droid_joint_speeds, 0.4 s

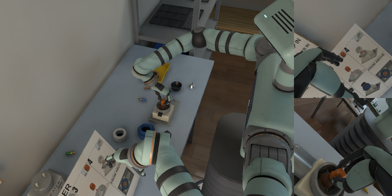R joints 76 38 -80 73 156 -121 -86, 434 -143 98, 0 1 -100, -100 8 0, 12, tips 15 27 104, 19 52 105, 3 50 104. L joints -7 110 22 133 102 -71 74, 384 326 308, 0 0 -100, -100 0 0, 81, tips 13 10 103, 18 -89 104, 3 -90 105. Torso joints 314. Base. Camera 168 637 990, 28 -63 -73, -93 -37 -4

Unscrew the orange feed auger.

[0.15, -0.20, -0.18, 0.12, -0.11, -0.58, -0.66, 1.00, -0.007, -0.061, 0.031, 0.004, 0.030, 0.013, -0.003, 0.023, 0.012, -0.01, 0.04, -0.01, 0.00, 0.00, 0.04, 0.00, 0.00, 0.000, 0.000, 0.000, 0.000, 0.000, 0.000, 0.000, 0.000, 0.000, 0.000, 0.000, 0.000, 0.000]
